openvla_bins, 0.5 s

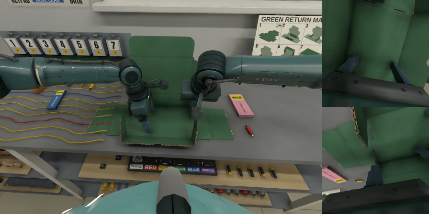R 117 -12 531, 1 37 93, -100 -4 3, 0. L -38 46 556, 24 69 68, -5 71 -70, 90. Base. Head 3 46. Camera 444, 0 -70 -71

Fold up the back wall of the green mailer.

128 134 129 128 128 128 0 128 128 128 128 128 128 209 128 128 128 128 128
